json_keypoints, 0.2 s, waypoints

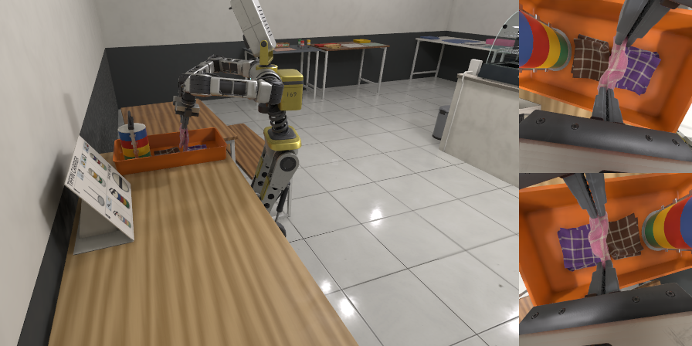R 467 -113 175, 17 29 -94, 95 21 23, 3. L 453 -20 177, 26 -13 -96, -95 -22 -23, 2. Base. Camera 275 1588 760, -11 -87 -48, -99 13 0
{"right": {"points": [446.9, -147.7, 288.4, 456.1, -115.7, 172.5, 477.6, -110.9, 177.8]}, "left": {"points": [422.2, -4.5, 291.6, 442.7, -22.7, 174.3, 463.5, -17.9, 179.2]}, "base": [0.0, 0.0, 0.000]}

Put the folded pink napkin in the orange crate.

{"right": {"points": [435.8, -149.0, 267.8, 450.4, -116.4, 152.8, 469.8, -112.2, 158.3]}, "left": {"points": [412.3, -6.4, 270.9, 436.1, -24.6, 154.1, 458.3, -19.5, 160.1]}}
